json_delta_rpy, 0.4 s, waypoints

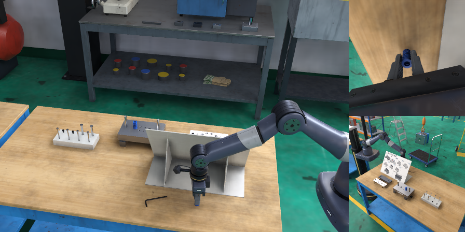R 675 -8 859, -1 0 -100, -4 -100 0, 19. Base. Camera 844 1037 1969, -6 -83 -56, -100 6 2

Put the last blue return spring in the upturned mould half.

{"arm": {"position": {"x": -84.2, "y": 17.8, "z": 47.2}, "rotation": {"roll": 0.2, "pitch": -0.3, "yaw": 22.9}, "grip": 0.00}, "base": {"forward": 0.1, "left": 0.2, "turn_left": 0.0}}
